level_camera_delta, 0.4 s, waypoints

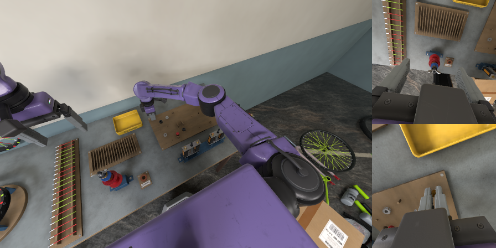R -200 592 471, 0 100 0, -34 0 94, 9. L -357 310 186, 0 100 0, 89 0 45, 94. Base. Head -27 55. Camera 622, 0 82 58, 100 0 0

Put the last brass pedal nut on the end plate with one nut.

R601451465500419500491 L501500500 B500500500
